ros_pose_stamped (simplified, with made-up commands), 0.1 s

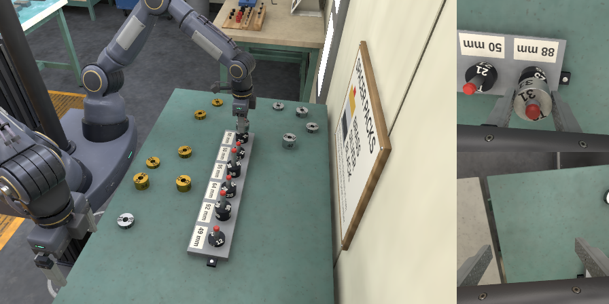R 311 -431 1063, 0 0 -100, 0 100 0, 110. L 549 197 938, 5 0 -100, 0 100 0, 46. Base. Camera 670 -739 1666, -13 73 -67, 98 19 1
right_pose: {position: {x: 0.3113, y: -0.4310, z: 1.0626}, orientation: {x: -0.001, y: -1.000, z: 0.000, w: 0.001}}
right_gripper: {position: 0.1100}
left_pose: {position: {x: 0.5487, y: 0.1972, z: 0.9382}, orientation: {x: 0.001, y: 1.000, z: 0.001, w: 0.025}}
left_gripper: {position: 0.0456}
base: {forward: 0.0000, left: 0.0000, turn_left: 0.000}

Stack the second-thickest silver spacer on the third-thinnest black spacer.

left_pose: {position: {x: 0.5487, y: 0.1972, z: 0.9202}, orientation: {x: 0.001, y: 1.000, z: 0.001, w: 0.026}}
left_gripper: {position: 0.0250}
